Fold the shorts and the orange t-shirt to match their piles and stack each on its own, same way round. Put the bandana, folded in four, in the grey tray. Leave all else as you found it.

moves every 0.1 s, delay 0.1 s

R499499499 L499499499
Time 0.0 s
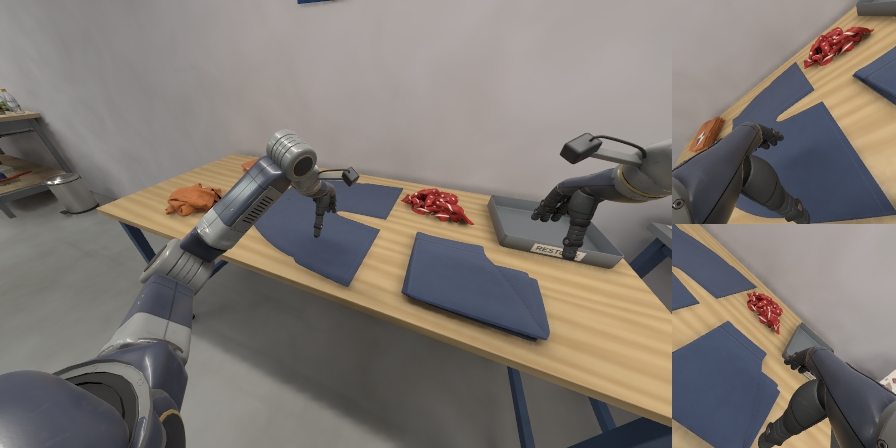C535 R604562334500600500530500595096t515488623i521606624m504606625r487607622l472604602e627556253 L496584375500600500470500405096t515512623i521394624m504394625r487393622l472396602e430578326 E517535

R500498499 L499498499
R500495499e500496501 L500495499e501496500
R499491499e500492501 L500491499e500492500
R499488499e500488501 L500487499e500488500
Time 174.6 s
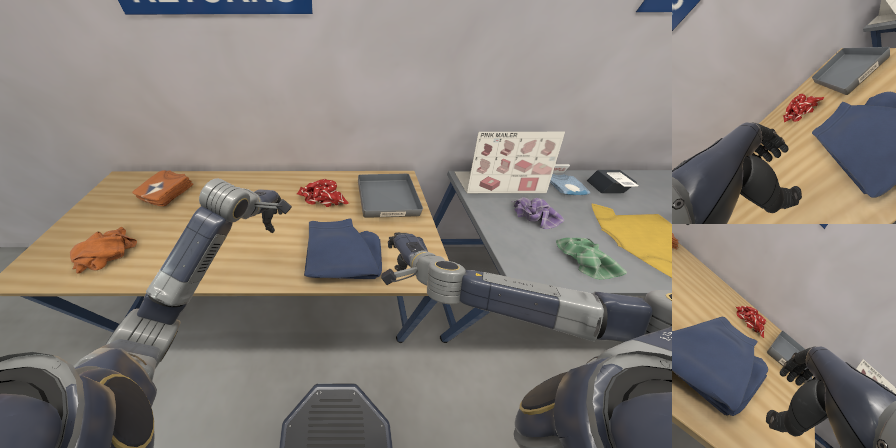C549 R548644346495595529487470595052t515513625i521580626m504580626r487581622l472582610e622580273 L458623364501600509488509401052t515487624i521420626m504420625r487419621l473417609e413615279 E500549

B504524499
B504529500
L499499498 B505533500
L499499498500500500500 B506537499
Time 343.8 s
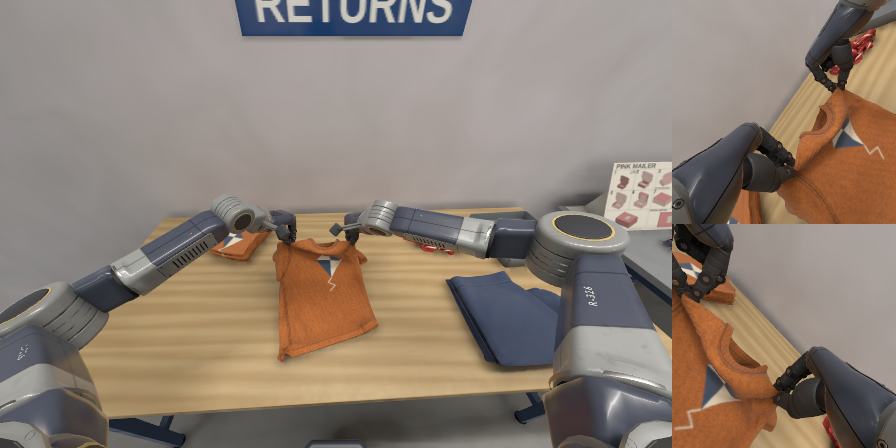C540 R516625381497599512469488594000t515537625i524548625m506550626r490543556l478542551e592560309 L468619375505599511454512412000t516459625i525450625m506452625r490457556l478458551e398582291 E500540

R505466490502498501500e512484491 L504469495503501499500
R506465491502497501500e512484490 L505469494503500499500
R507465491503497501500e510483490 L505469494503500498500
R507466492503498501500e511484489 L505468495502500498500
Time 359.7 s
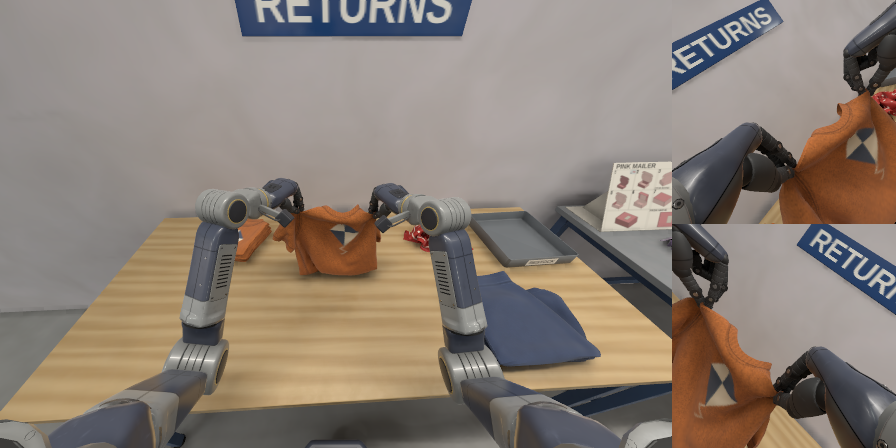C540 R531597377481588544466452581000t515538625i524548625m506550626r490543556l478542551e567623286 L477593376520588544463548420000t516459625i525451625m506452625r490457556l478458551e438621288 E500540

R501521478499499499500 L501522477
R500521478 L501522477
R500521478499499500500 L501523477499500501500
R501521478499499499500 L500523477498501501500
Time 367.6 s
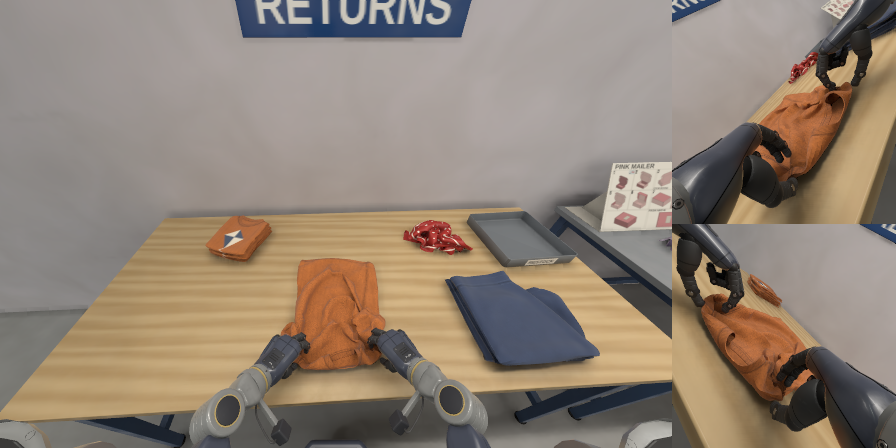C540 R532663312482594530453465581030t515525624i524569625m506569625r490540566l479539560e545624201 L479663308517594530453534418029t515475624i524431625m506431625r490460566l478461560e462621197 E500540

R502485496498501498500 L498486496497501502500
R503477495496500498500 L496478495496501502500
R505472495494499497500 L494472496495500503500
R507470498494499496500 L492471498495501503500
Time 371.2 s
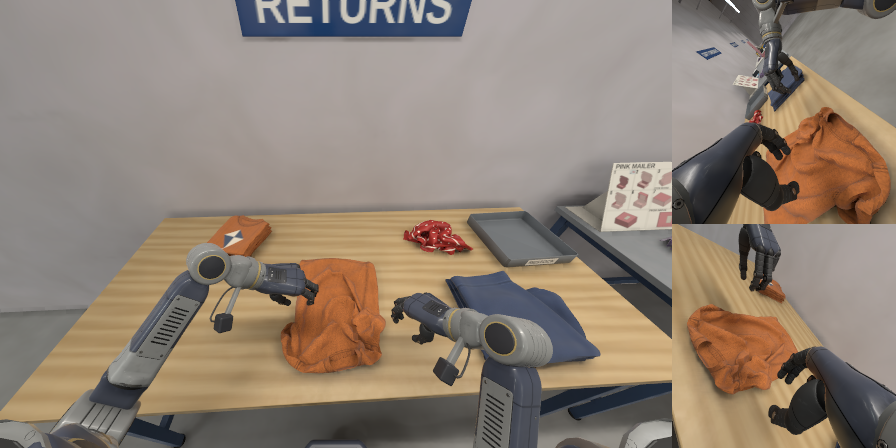C540 R546633314492599511443486581039t515520624i524574625m506574625r490540566l479539560e554637235 L479629328511598517401513491039t515480624i524426625m506426625r490460566l478461560e406617266 E500540

L475521491491500506500e476477496
L478517492492500505500e482480496
L482513492494500504500e487484496
R501500499 L488508494496499503500e491489497
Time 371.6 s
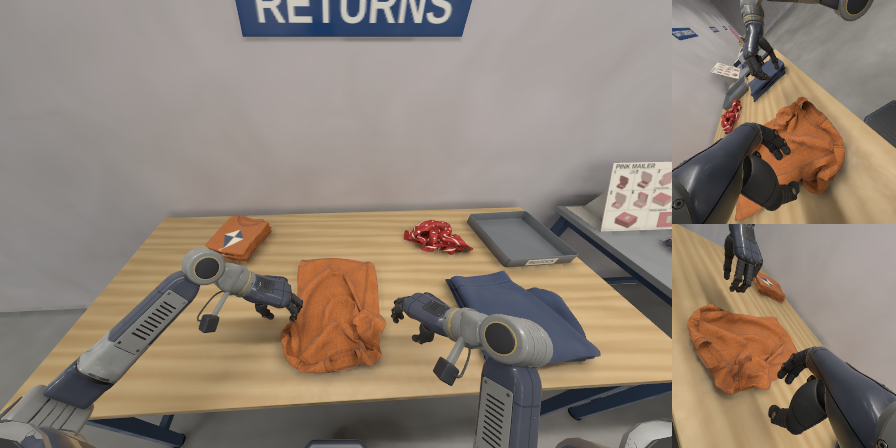C540 R546633314493599511443486581039t515520624i524574625m506574625r490540566l479539560e554637235 L468638324503600504400503492039t515480624i524426625m506426625r490460566l478461560e395607264 E500540

L494504497e495495499
hold
hold
hold
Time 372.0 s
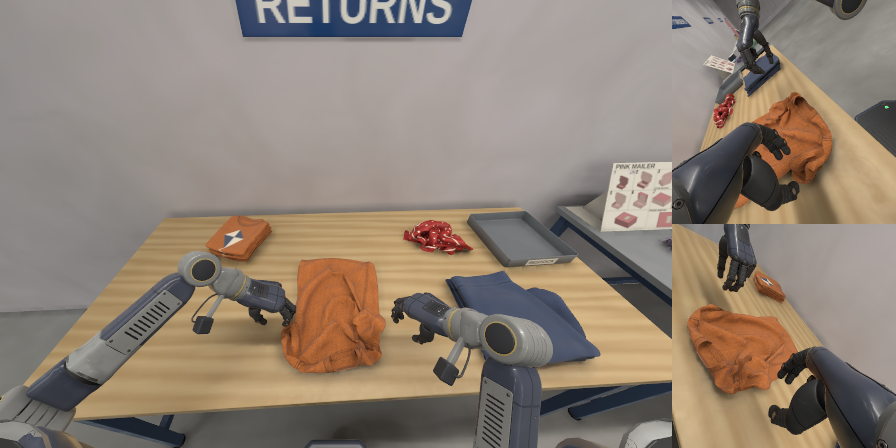C540 R546633315493599511443486581039t515520624i524574625m506574625r490540566l479539560e554637235 L464641322500600500400500491039t515480624i524426625m506426625r490460566l478461560e392604263 E500540

hold
hold
L501499498
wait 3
R500499500
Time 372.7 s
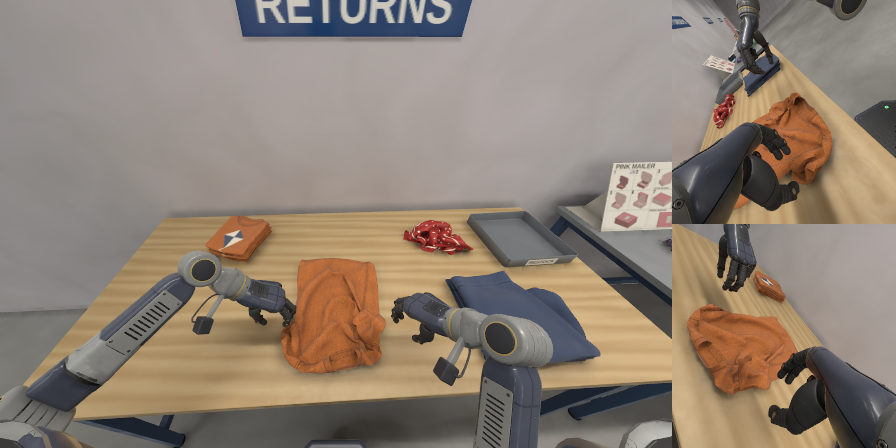C540 R546633314493599511443486581039t515520624i524574625m506574625r490540566l479539560e554637235 L464641322500600500400500491039t515480624i524426625m506426625r490460566l478461560e392604263 E500540

R497496503502499501500
R493493508504497502500
R490489513506495502500
R486484518507494503500
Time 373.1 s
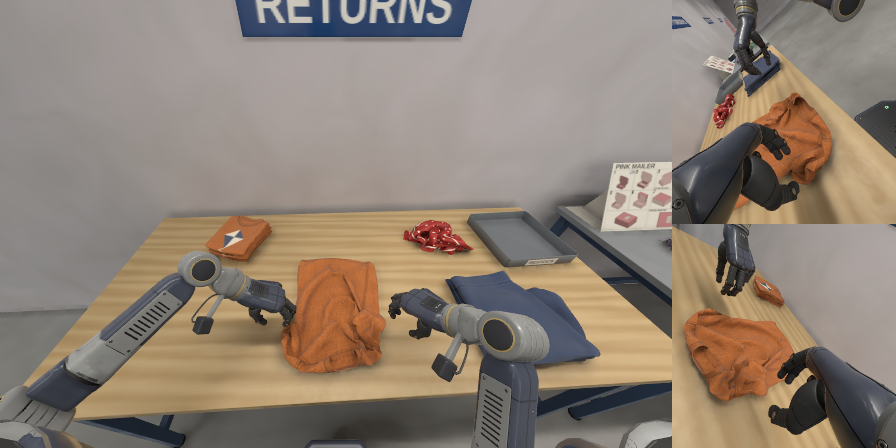C540 R544631317490598515441482579039t515520624i524574625m506574625r490540566l479539560e554637236 L464641322500600500400500491039t515480624i524426625m506426625r490460566l478461560e392604263 E500540

R482480521508492504500
R479478522510490504500e516499524
R478477522510489503500e521497525
R478477520510488502500e524495528
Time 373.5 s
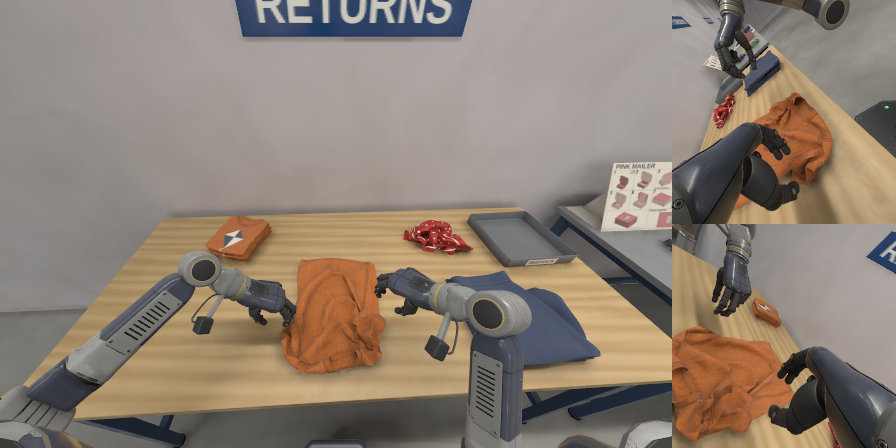C540 R536622327483595526433470568039t515520624i524574625m506574625r490540566l479539560e559638246 L464641322500600500400500491039t515480624i524426625m506426625r490460566l478461560e393605263 E500540

R476478517509487501500e527493529
R478482515507487500500e531490528
R481488512505487499500e534487527
R484495508503488497500e537484524
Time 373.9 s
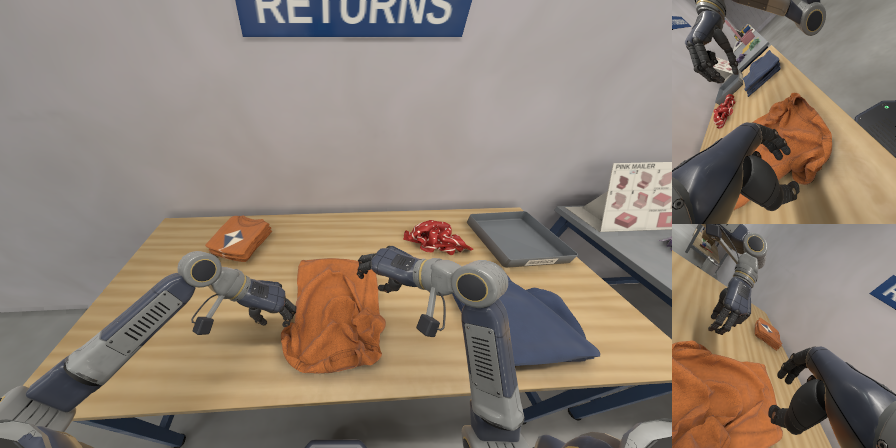C540 R525614335477592532421463549039t515520624i524574625m506574625r490540566l479539560e571635259 L464641322500600500400500491039t515480624i524426625m506426625r490460566l478461560e392605263 E500540

R489503505500489496500e539480520
R494510503497491495500e540477516
R501517501495493494500e539475512
R507523499493495493500e538473508
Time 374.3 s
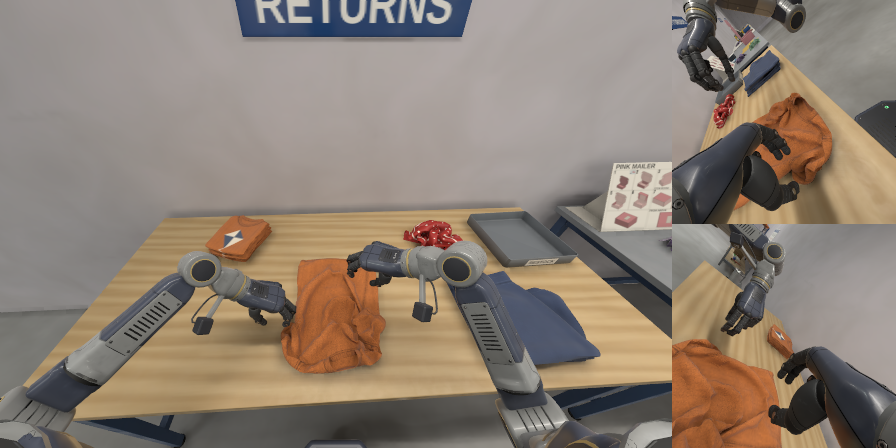C540 R521617338480594527412470537039t515520624i524574625m506574625r490540566l479539560e588626268 L464641322500600500400500491039t515480624i524426625m506426625r490460566l478461560e392605263 E500540

R514527498492497493500e537472505
R519528497491499493500e534472502
R522528495491501493500e529473499
R524527494491502493500e525475497
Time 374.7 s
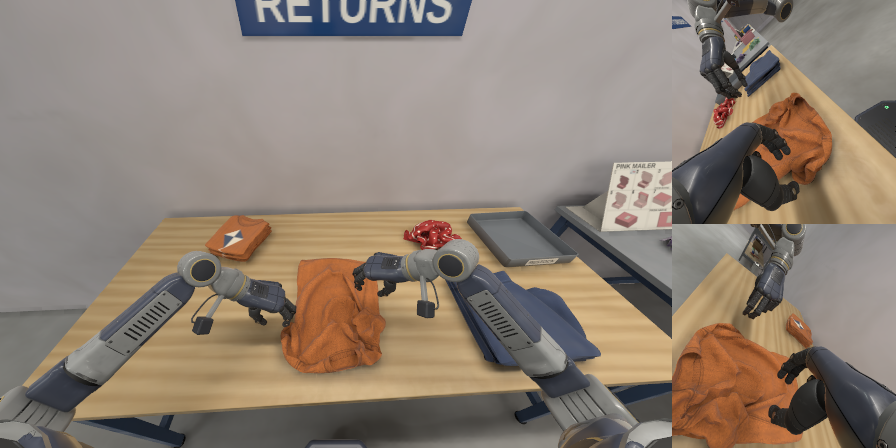C540 R528629336490598514408485537039t515520624i524574625m506574625r490540566l479539560e604614270 L464641322500600500400500491039t515480624i524426625m506426625r490460566l478461560e392605263 E500540

R524524494492502494500e520478497
R522519495493503495500e516481497
R517514496494503496500e512485498
R512510496496502498500e507490499
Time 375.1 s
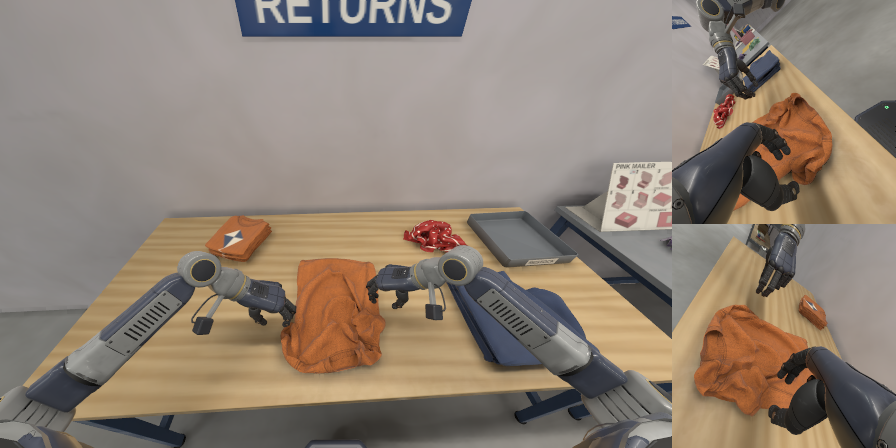C540 R538639334498600503409497542039t515520624i524574625m506574625r490540566l479539560e613604268 L464641322500600500400500491039t515480624i524426625m506426625r490460566l478461560e392605263 E500540

R506505497e504495499
hold
R500499499500500499500
hold
